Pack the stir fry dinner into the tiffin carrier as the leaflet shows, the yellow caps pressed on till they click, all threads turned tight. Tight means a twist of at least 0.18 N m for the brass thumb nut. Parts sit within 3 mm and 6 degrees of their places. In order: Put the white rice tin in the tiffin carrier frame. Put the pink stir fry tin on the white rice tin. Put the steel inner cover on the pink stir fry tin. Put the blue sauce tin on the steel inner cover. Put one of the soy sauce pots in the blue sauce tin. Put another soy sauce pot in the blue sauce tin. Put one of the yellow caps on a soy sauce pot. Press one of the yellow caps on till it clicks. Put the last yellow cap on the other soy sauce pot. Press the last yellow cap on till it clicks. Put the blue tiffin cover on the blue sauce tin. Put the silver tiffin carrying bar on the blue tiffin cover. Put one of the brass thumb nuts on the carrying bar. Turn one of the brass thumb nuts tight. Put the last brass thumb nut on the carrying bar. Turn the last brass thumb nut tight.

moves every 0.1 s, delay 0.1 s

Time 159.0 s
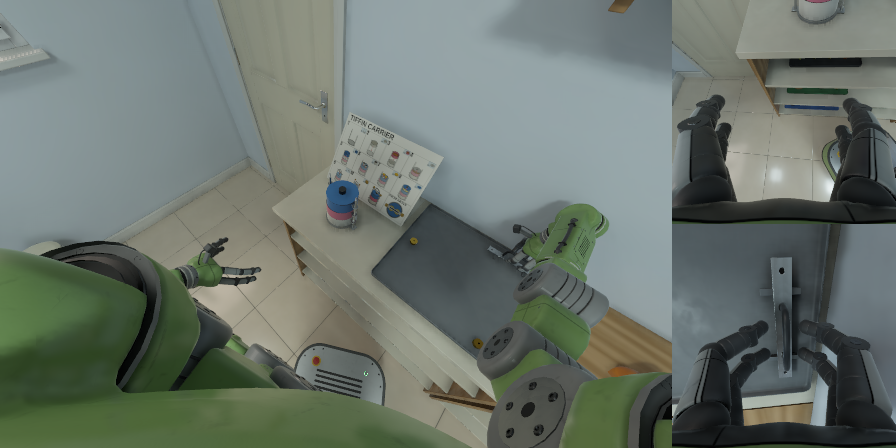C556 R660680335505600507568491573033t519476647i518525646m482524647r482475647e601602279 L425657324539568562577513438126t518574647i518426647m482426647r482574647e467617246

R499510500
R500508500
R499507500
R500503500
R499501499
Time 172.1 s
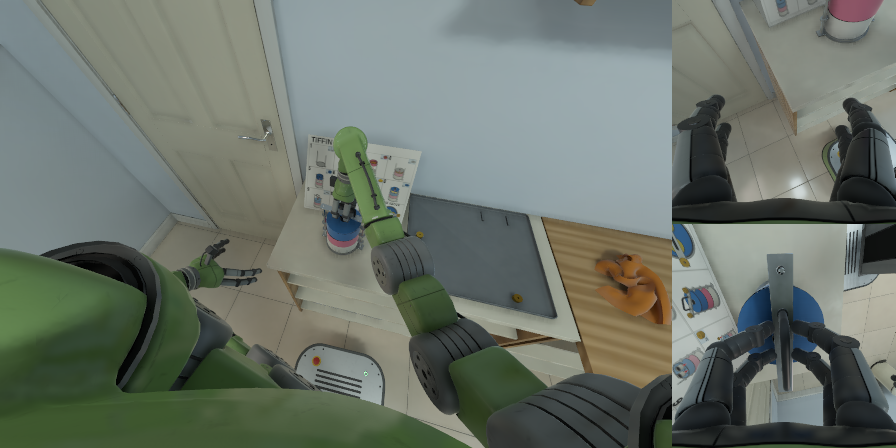C556 R508648361497600492460491409016t519483646i518515646m482516646r482484645e533601294 L426659324539568562577512438126t518574647i518426647m482426647r482574647e468619246

R501503499t500511496i500483493m500484493r500516493
Rt500510496i500484494m500485494r500515494
Ri500485495m500486495r500514495
Rt500509497i500486495m500487495
Rr500513495
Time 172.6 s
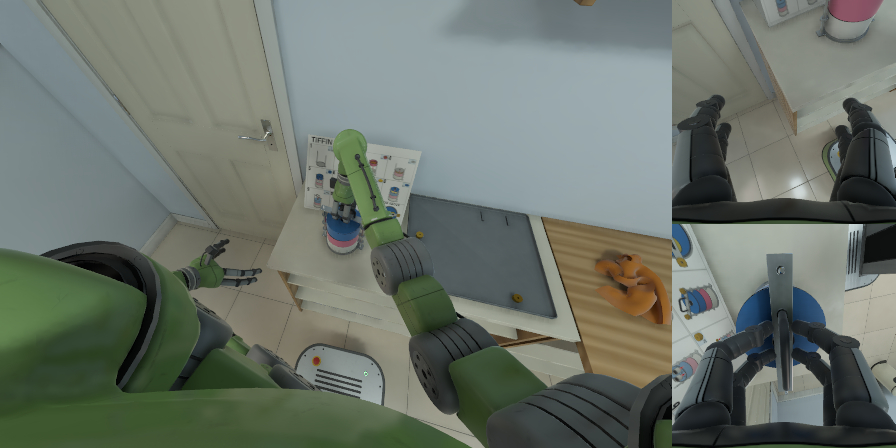C556 R508649361497600492460491409017t519483646i518516646m482516646r482483646e533601294 L426659324539568562577512438126t518574647i518426647m482426647r482574647e468619246

Ri500487495m500488495
R501501498t500507498i500490497m500491497r500509497
Rt500502499i500497499m500497499r500503499
Rt500499500i500501500m500501500r500499500
Rt500499500i500501500m500501500r500499500
Rt500498500i500502500m500502500r500499500
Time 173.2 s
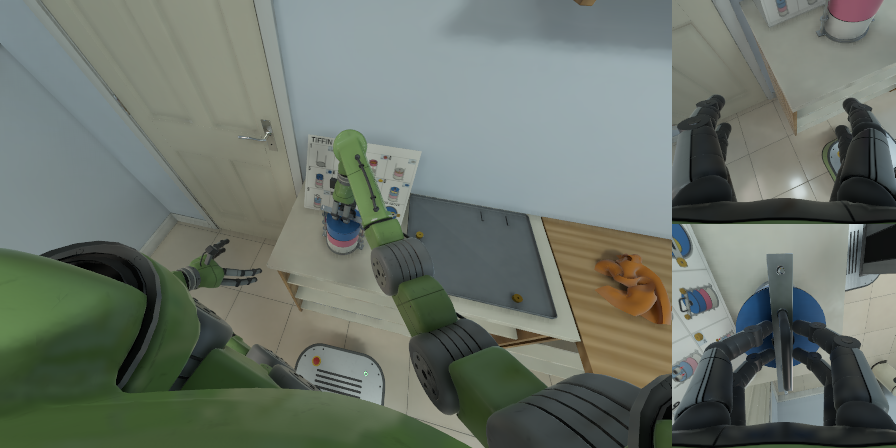C556 R508649361497600492460491409020t519481647i518517646m482518646r482481646e533601294 L426659324539568562577512438126t518574647i518426647m482426647r482574647e468619246

Rt500498500i500502500m500502500r500498500
Rt500497500i500503500m500503500r500497500
Ri500503500
Ri500503500m500503500
Ri500503500
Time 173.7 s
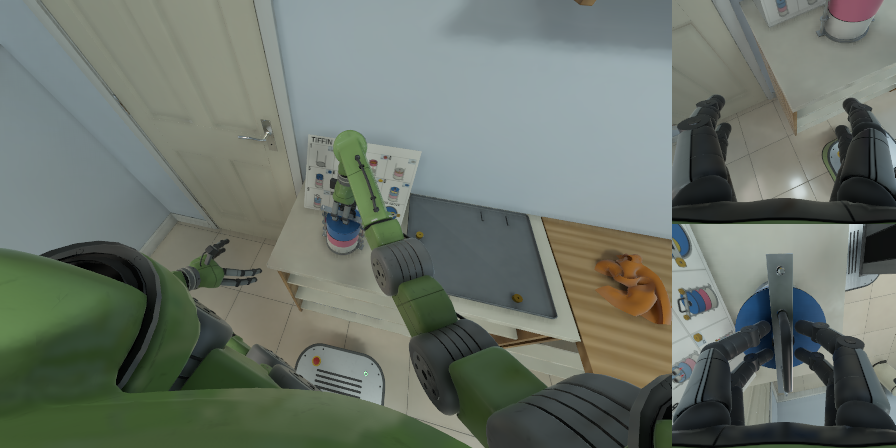C556 R508649361497600492460491409027t519478647i518520647m482521646r482478646e533602293 L426659324539568562577512438126t518574647i518426647m482426647r482574647e468619246

R501496499
R500485499r500499500
R500472499
R500464499
R501463498
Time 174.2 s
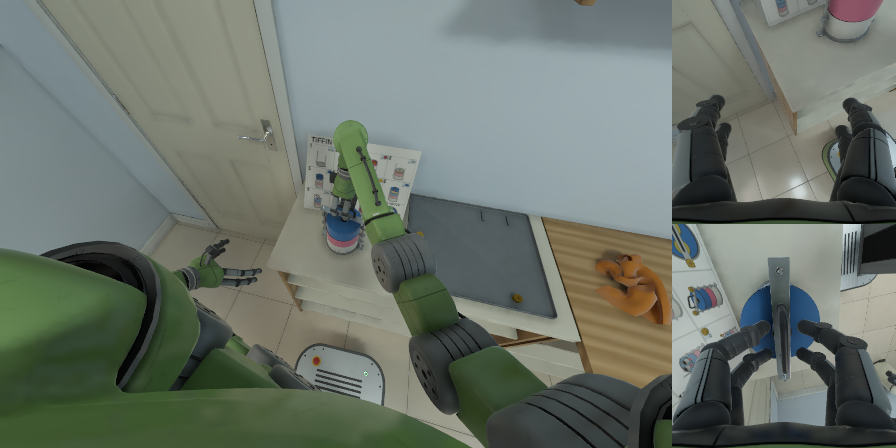C556 R508639361497600492460492409030t519477647i518523647m482522646r482477646e533595294 L426659324539568562577512438126t518574647i518426647m482426647r482574647e468619246

R501470498
R501480499
R501490499
R501496499
hold
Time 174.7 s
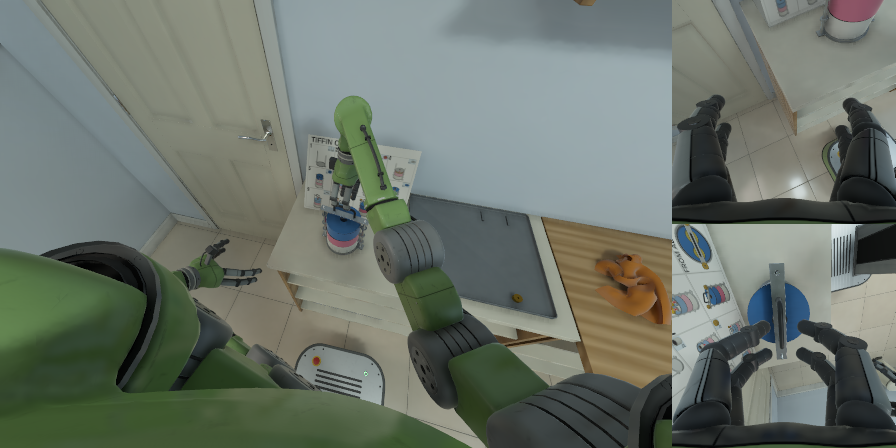C556 R508630361497600492460491409030t519477647i518523647m482522646r482477646e533588295 L426659324539568562577512438126t518574647i518426647m482426647r482574647e468619246

hold
hold
R512499506500502500500t500496500i500504500m500504500r500496500
R526498514501504499500
R538497521503505500500
R545496524504506500500
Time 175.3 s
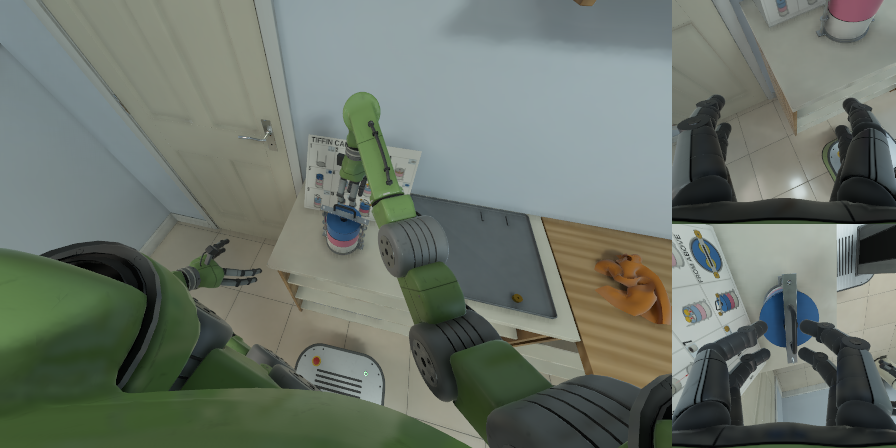C556 R518629367497600494456493411037t519474647i518526647m482526646r482474646e537587298 L426659324539568562577512438126t518574647i518426647m482426647r482574647e468619246

R549496524506508500500
R550496522508508499500
R551496519510508499500
R552495516511508499500
R553496513513509499500
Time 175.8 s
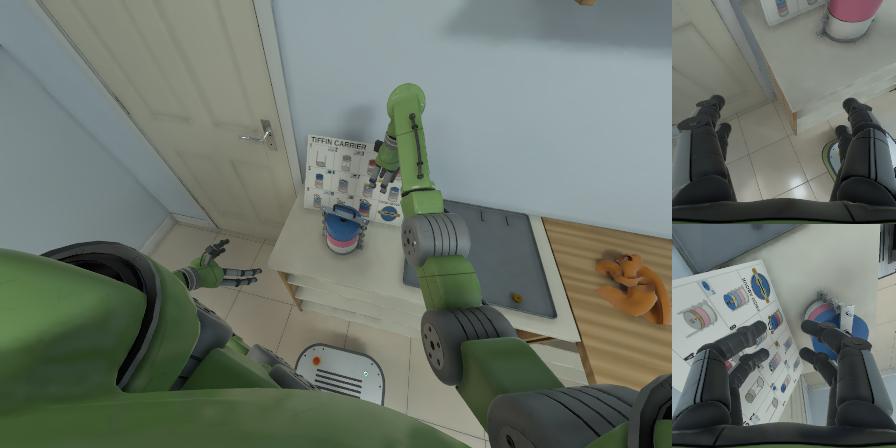C556 R545627379498600508443505418037t519474647i518527647m482526646r482473646e549591301 L425659324539568562577512438126t518574647i518426647m482426647r482574647e468619246

R553496510514510498500
R554496507513510498500
R555496503512510498500
R554496499511510498500
R553496494510510498500
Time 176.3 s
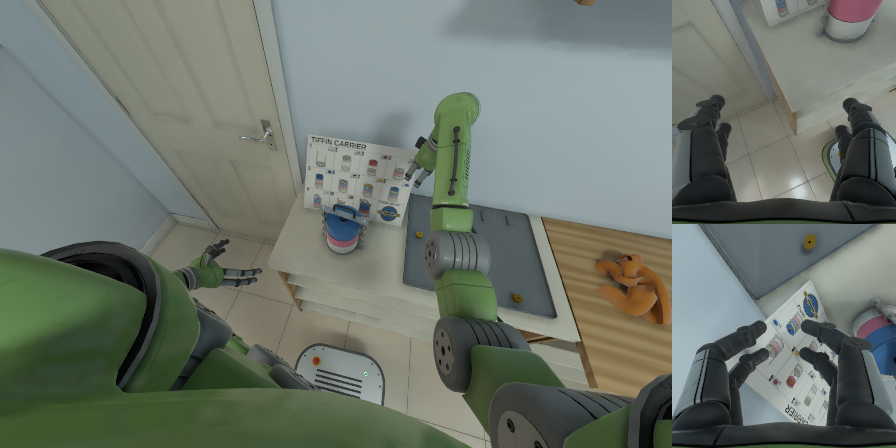C556 R574626384504595530429524433037t519474647i518527647m482526646r482473646e561600296 L425659324539568562577512438126t518574647i518426647m482426647r482574647e468619246

R553497489507510498500
R552499485504510499500
R549506482500510500500
R546515478497510500500
R543521475496509501500
